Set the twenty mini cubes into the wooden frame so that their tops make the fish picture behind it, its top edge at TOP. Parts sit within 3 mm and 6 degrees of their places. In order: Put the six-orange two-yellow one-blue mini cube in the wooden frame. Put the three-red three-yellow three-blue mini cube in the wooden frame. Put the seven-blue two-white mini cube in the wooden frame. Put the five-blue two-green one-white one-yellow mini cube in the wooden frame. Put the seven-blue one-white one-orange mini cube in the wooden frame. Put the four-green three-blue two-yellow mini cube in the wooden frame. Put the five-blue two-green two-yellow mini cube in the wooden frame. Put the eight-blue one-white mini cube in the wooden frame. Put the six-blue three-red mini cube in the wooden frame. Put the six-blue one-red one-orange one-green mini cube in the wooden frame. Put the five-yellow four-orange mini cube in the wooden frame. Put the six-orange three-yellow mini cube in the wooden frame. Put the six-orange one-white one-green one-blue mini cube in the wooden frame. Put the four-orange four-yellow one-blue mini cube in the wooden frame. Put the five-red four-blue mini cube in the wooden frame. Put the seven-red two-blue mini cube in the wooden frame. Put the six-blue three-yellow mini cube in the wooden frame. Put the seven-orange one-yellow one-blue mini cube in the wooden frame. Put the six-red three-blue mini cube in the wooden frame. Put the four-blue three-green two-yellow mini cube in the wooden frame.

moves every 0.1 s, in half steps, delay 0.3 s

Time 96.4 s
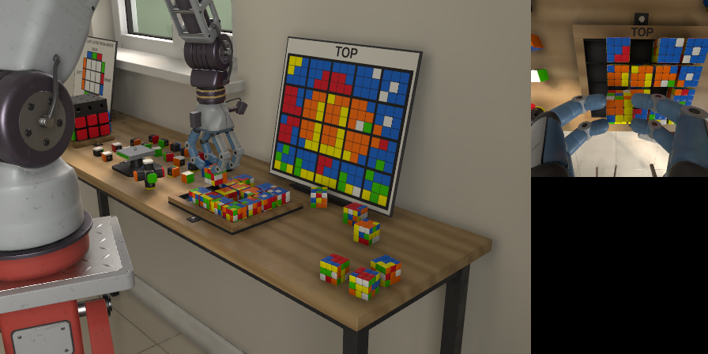C520 R472608556500600499568500426029t518477630i518522630m482522630r482478631e448468507

hold
R500506500
R500516500
R500530500
R500538500
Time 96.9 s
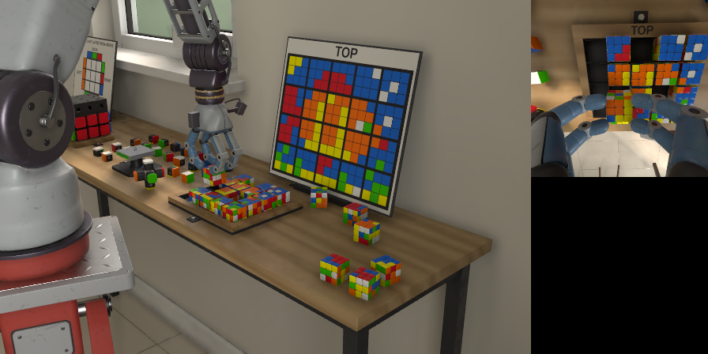C520 R472609556500600499567499426029t518477630i518522630m482522630r482478631e448469507

R500536500
R500528500t500503499i500494498m500494498r500507497
R500518500t500501499i500498499m500498499r500502499
R500510500t500499500i500501500m500501500r500499500
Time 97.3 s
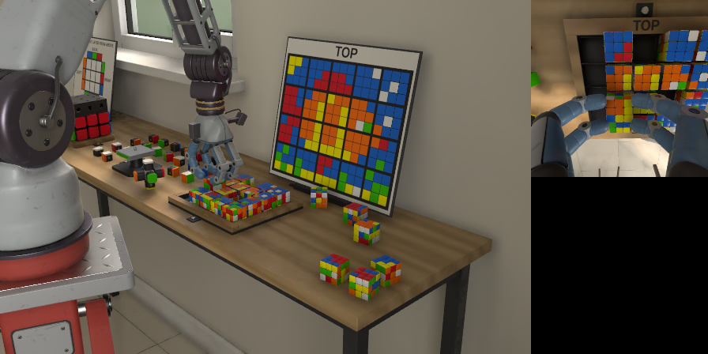C520 R472615556500600499567499426029t518477630i518522630m482522630r482478631e449472511

hold
R500500500500502500500t500499500i500502500m500502500r500499500
Rt500498500i500502500m500503500r500498500
Ri500502500r500498500
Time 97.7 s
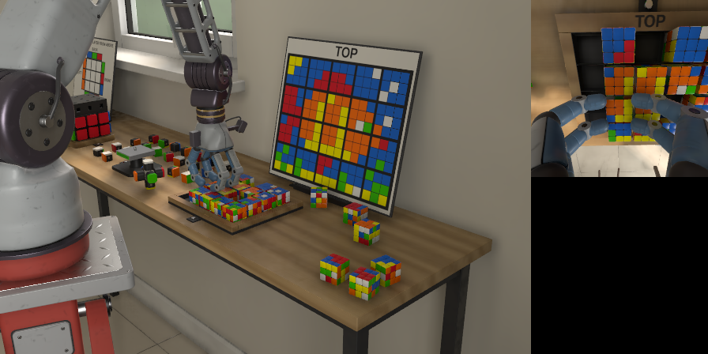C520 R472619556500600499567499426029t518477630i518522630m482522630r482477631e450474513

Rr500498500
R500492500
R502482496
R513476482500498500500
R527478459
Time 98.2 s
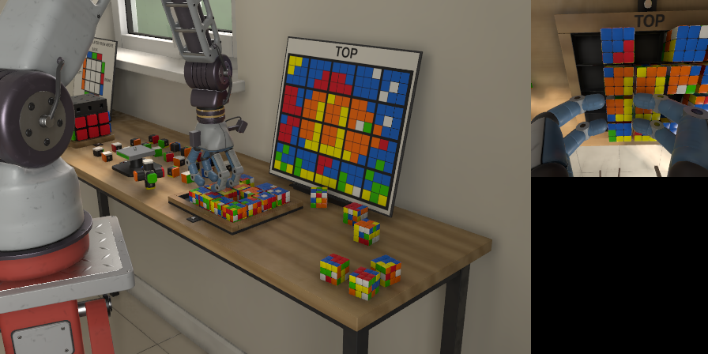C520 R472619556500600499566499425034t518475630i518525630m482525630r482475631e450474513

R545484435500498500500
R557490416500498500500
R566494402500496500500
R568494397500496500500
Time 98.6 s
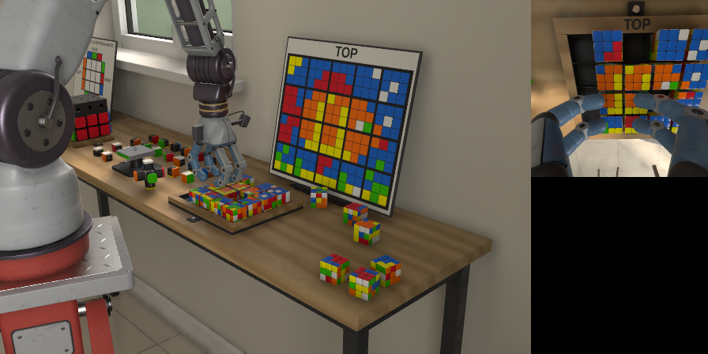C520 R475614552500600499567499426034t518475630i518525630m482525630r482474631e451471509

R569496395498496499500
R569498395498496499500
R569500395498496499500
R570502393498496499500
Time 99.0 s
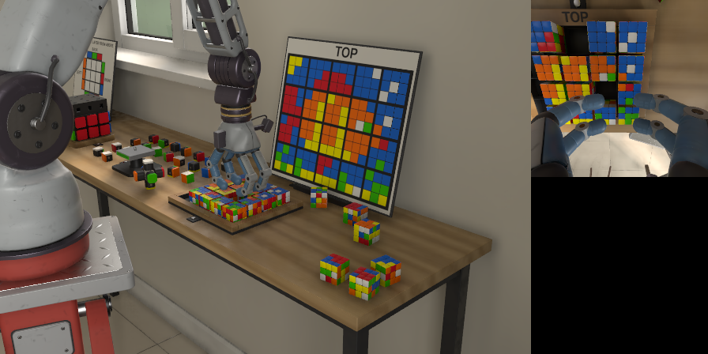C520 R488613532500600500569500427034t518475630i518525630m482525630r482474631e459467497

R569502395498496499500
R571504396500496500500
R571506396
R568508397498496499500
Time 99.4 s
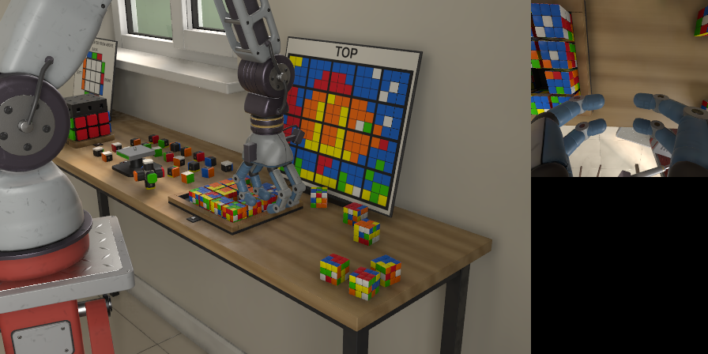C520 R503612510499600500571500429034t518475630i518525630m482525630r482474631e469465484

R562508405
R557508416498496499500
R542508436
R529506456
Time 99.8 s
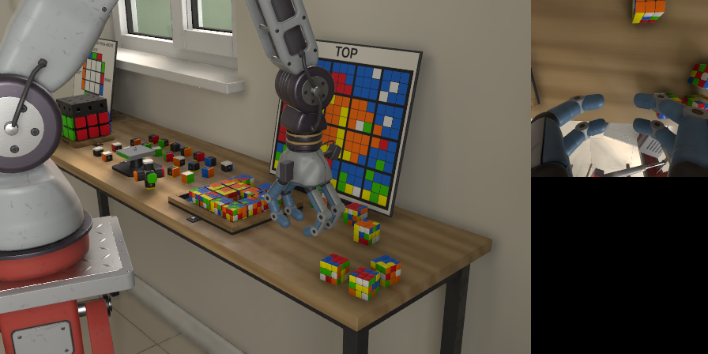C520 R518614488499600500573501431034t518475630i518525630m482525630r482474631e479466471

R514502478
hold
hold
hold
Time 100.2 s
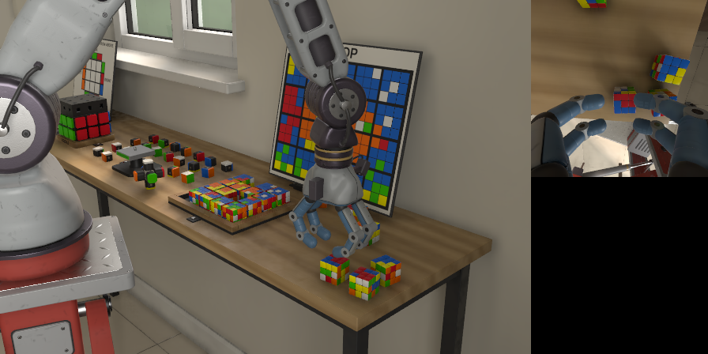C520 R527615474499600500574501433034t518475630i518525630m482525630r482474631e485469462

hold
R500516500
R500530500
R502528501
